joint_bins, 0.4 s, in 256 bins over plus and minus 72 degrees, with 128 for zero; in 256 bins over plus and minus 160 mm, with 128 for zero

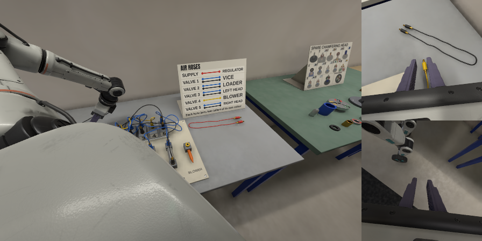R joints 104 107 -86 109 113 -105 99, 270 -461 196, 0 34 -94, 100 0 0, 27. L joints 18 111 -59 108 74 -84 -30, 118 677 73, -53 45 -72, 66 75 -1, 27. Torso joints 340. Base. Head 45 45. Camera 128 58 511, 50 50 -71, 71 -71 0

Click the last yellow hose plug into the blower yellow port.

128 128 128 128 128 128 128 53 127 126 128 127 126 127 130 54 128 128 128 128 128 128
